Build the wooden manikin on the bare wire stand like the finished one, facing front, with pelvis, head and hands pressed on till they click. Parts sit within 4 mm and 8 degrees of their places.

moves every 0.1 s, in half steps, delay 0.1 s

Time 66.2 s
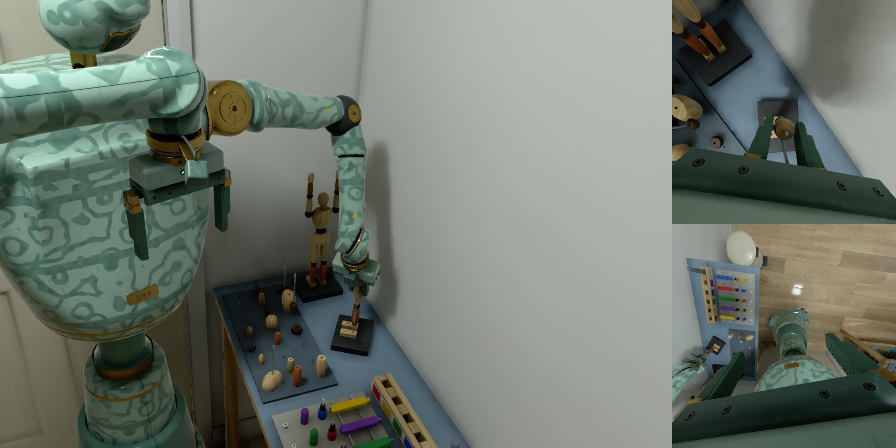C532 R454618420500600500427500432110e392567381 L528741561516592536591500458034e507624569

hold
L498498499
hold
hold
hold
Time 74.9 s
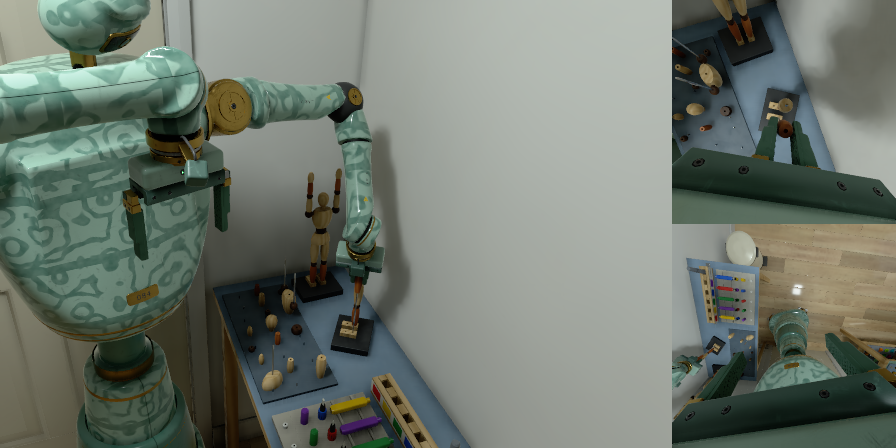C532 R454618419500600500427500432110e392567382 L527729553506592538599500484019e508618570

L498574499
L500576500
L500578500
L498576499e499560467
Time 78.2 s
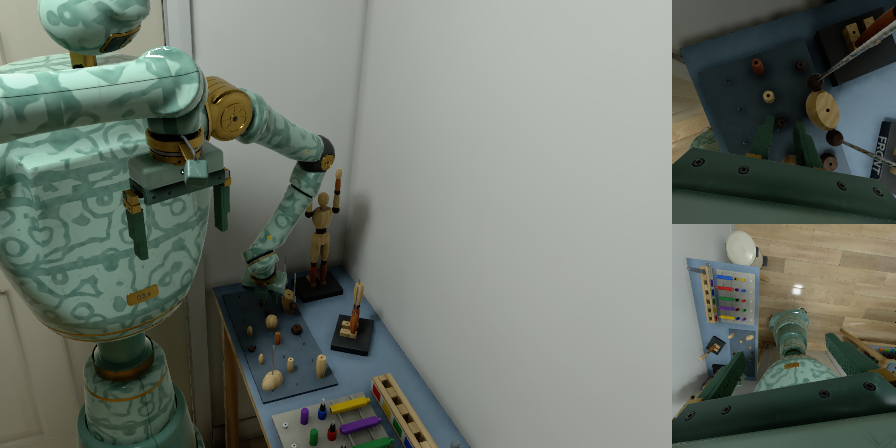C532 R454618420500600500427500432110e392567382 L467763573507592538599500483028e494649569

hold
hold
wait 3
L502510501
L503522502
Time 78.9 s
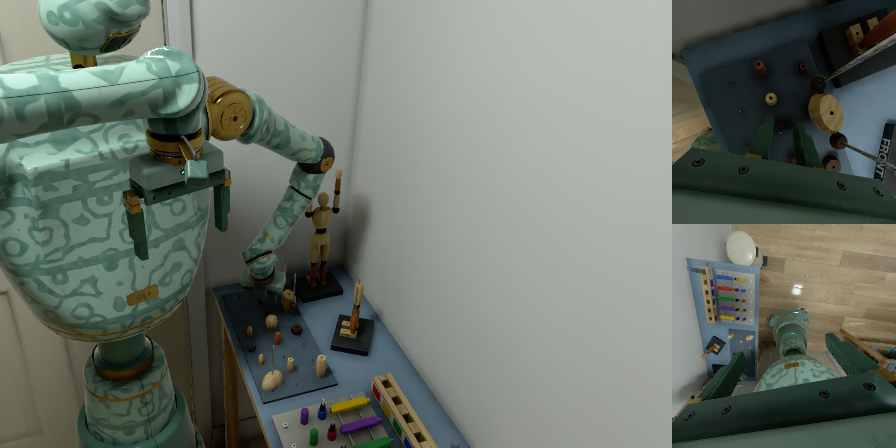C532 R454618419500600500427500432110e392567382 L467763573506592538599500483028e494650569

L503532502
L502536501
L502532501
L500522500
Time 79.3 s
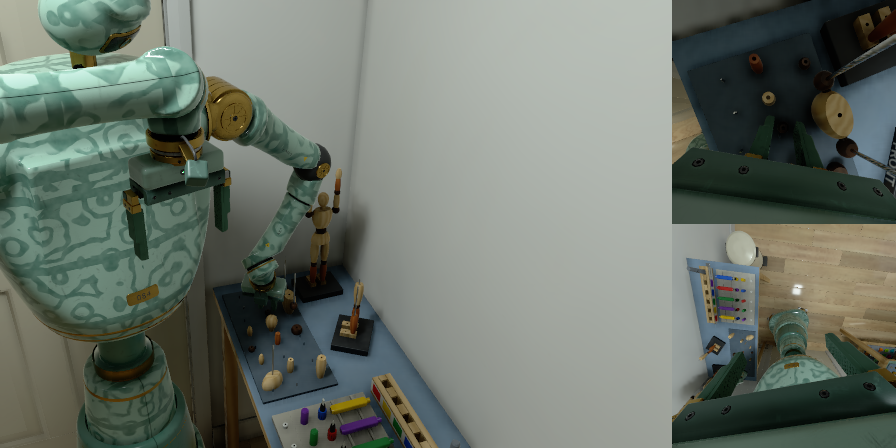C532 R454618419500600500427500432110e392567382 L467770573506592538599500483028e491655566

hold
L500502500
L500500500
L500500500501500498472
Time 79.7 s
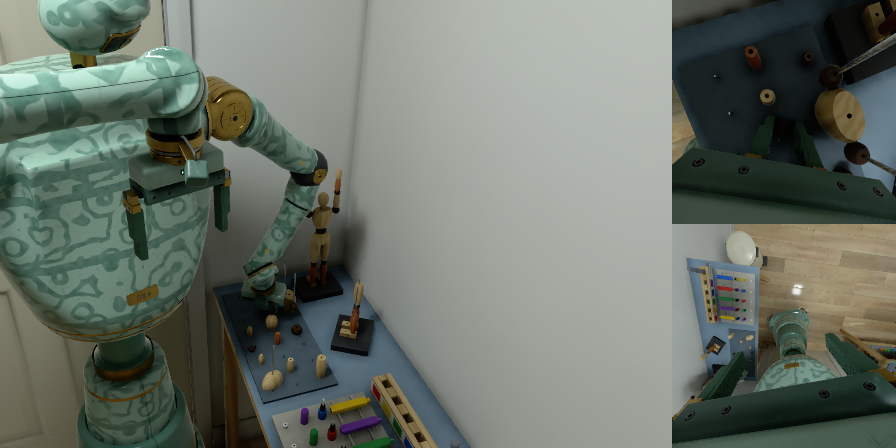C532 R454618419500600500427500432110e392567382 L467772573506592538599500483028e491656566

hold
L499500502500500500500
hold
L500500500
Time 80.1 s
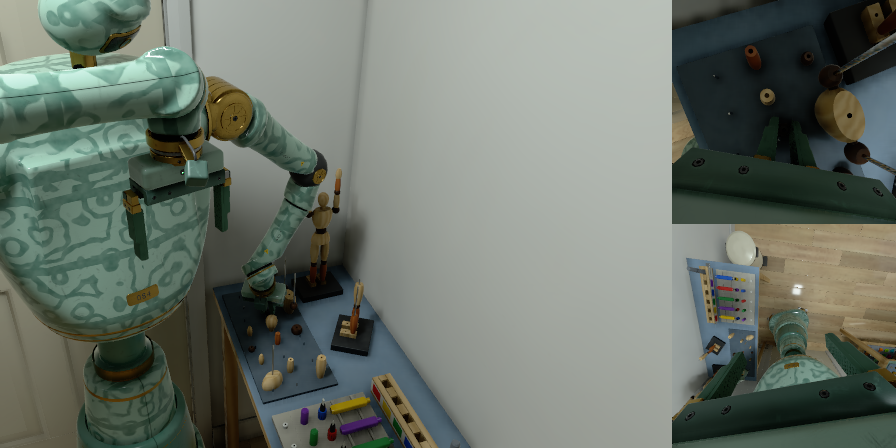C532 R454618419500600500427500432110e392567382 L467773573507592539599500483016e490656566

hold
hold
L498484499
L502468497
L516446484
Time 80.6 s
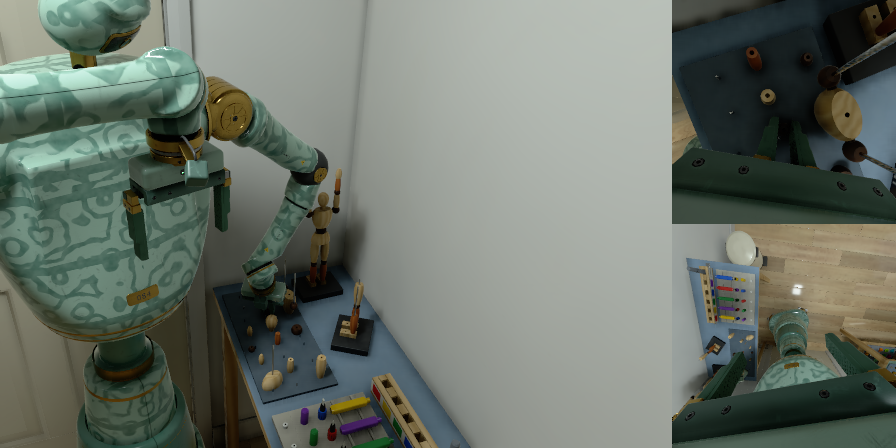C532 R454618419500600500427500432110e392567382 L467769573507592538599500483016e492654567

L530430468
L545424451
L557428440
L567434437
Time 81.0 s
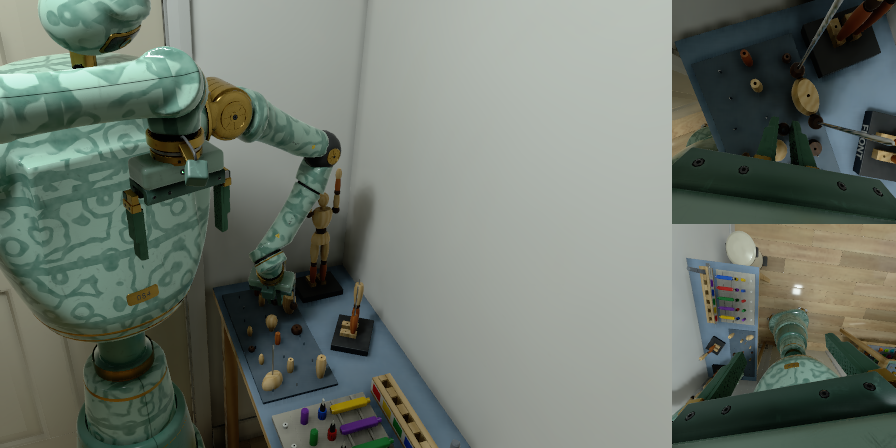C532 R454618419500600500427500432110e392567382 L476754563507592538599500483016e500642569

L571438442
L578440450
L585442457
L592446464
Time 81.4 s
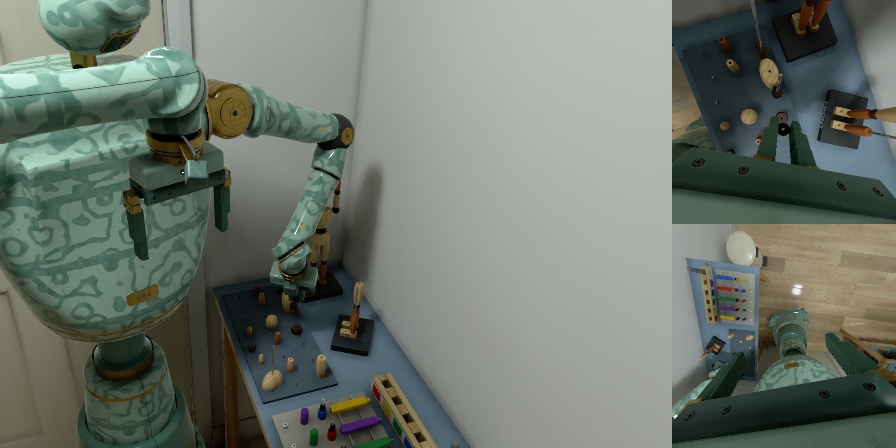C532 R454618419500600500427500432110e392567382 L492742552507592539599500484016e505632569

L595448470500502500500
L597452478
L598454484
L596458490
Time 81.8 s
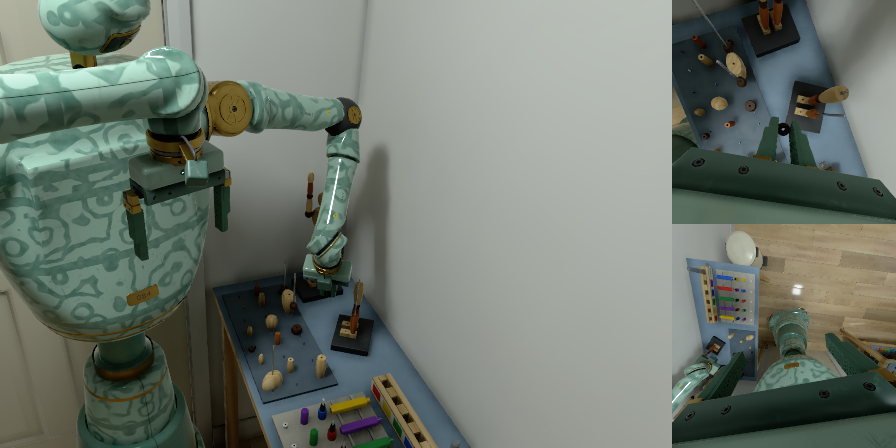C532 R454618419500600500427500432110e392567382 L513731547506592539599500483016e508623569

L591464493
L567474496
L543482499
L519492501
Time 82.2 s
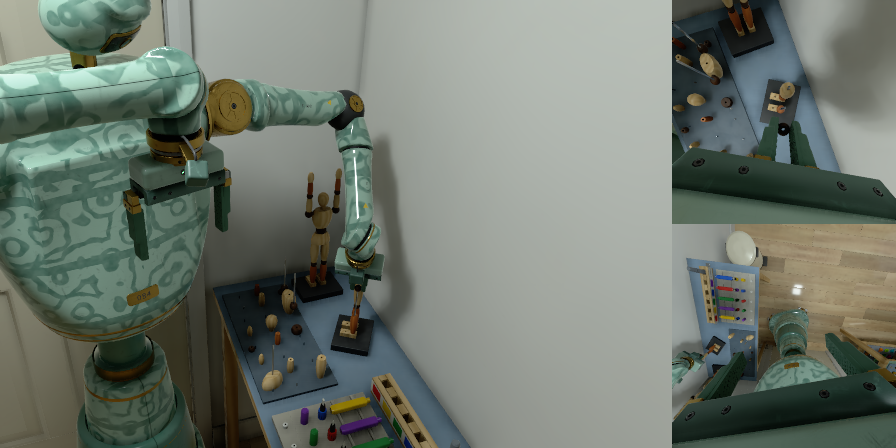C532 R454618419500600500427500432110e392567382 L528726546506592539599500483016e509620569

hold
hold
L498500499
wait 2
L500498500
hold
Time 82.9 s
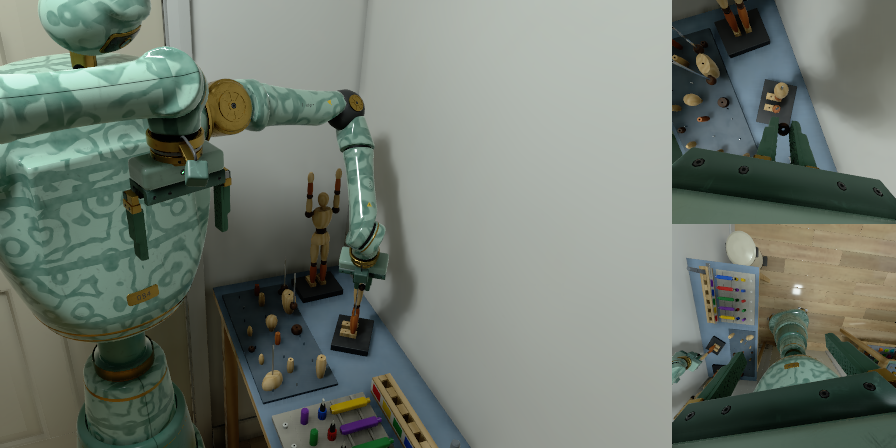C532 R454618419500600500427500432110e392567382 L529725546507592539599500483016e509620569

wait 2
L494502518
L490504535
L489504536
L490506527
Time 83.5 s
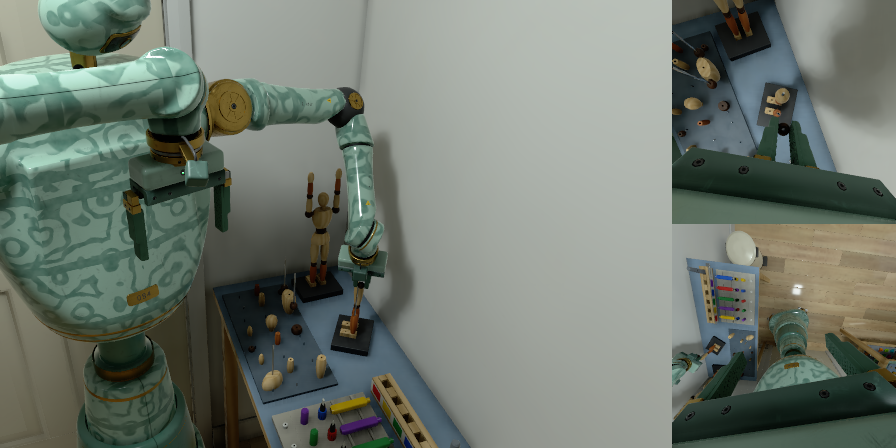C532 R454618419500600500427500432110e392567382 L528726550507592539599500483016e508617570

L495508514
L499512504
L500514500
L500514500
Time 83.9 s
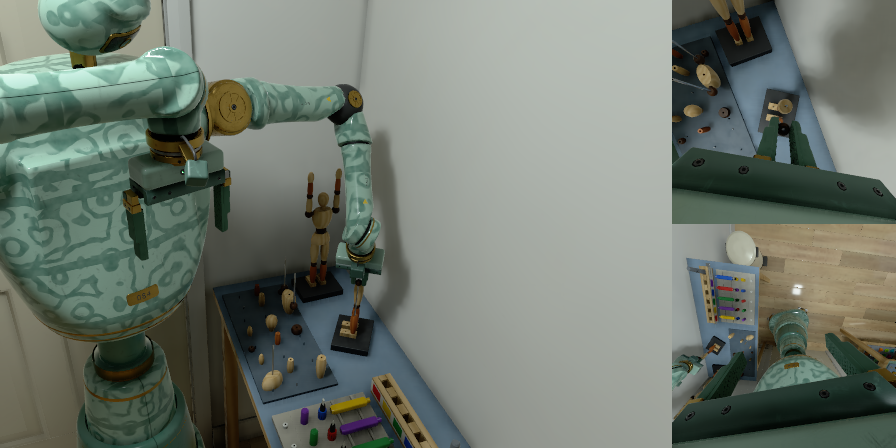C532 R454618419500600500427500432110e392567382 L527728553507592539599500483016e508618570

L499508502
hold
L498500499
hold
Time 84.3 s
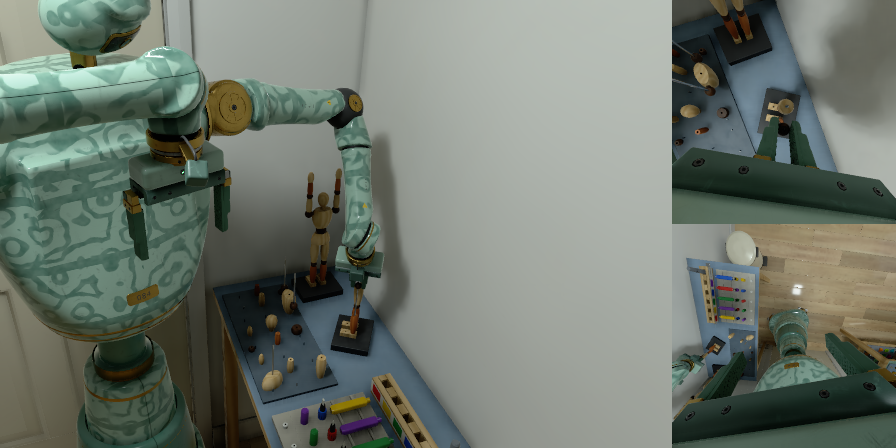C532 R454618419500600500427500432110e392567382 L527730553507592539599500483016e508619570

L500502500
L500512500
L500526500
L500548500
L500566500
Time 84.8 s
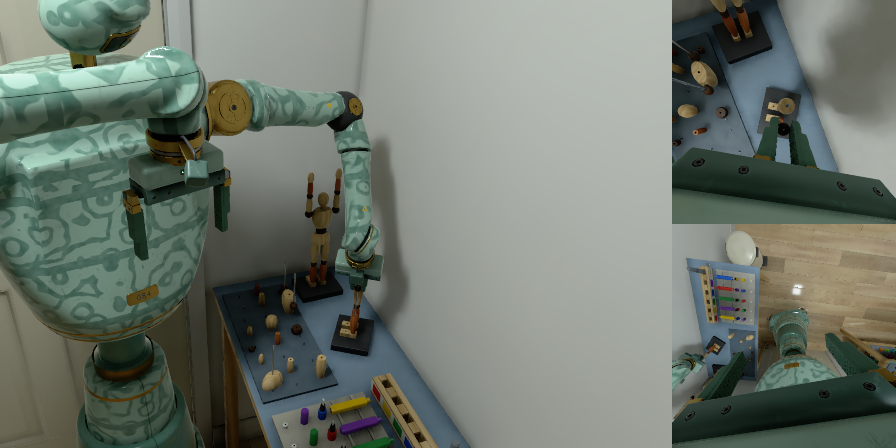C532 R454618419500600500427500432110e392567382 L527734553507592539599500483016e508624568

L500576500e502558470
L498572499
L501552498
L500532500500500500510
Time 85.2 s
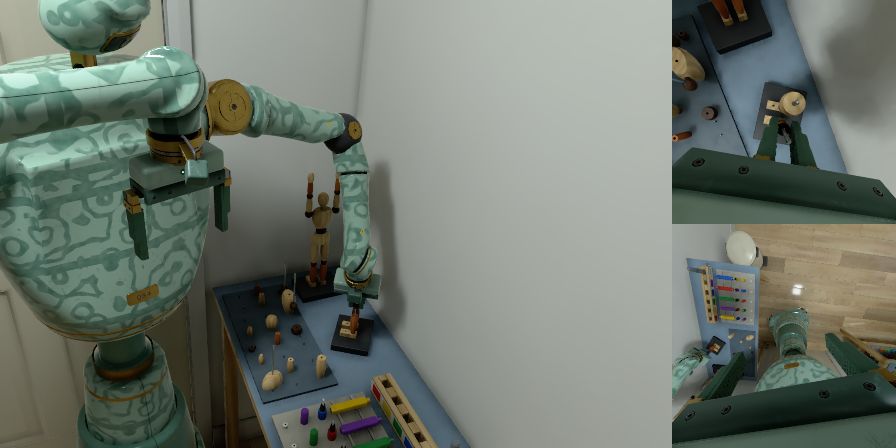C532 R454618419500600500427500432110e392567382 L527749553506592539599500483017e508636562

L500514500500500500506
hold
hold
L498500499
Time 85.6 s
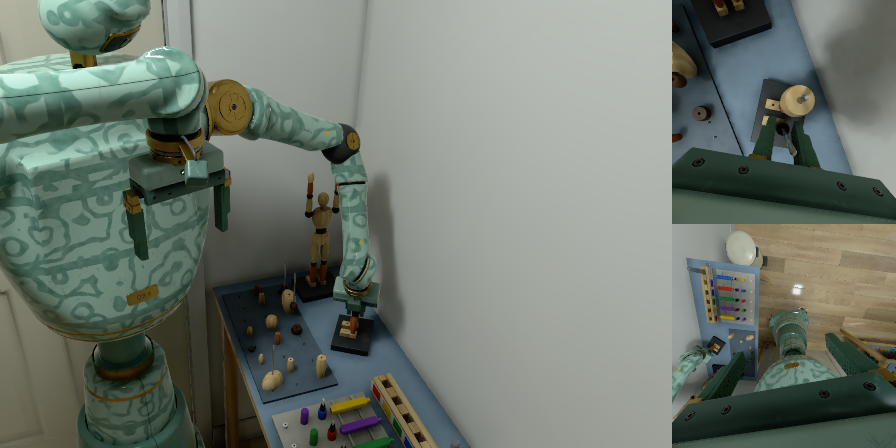C532 R454618419500600500427500432110e392567382 L527752553506592539599500483023e508637562

hold
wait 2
L499486502
L498472496
L495468477
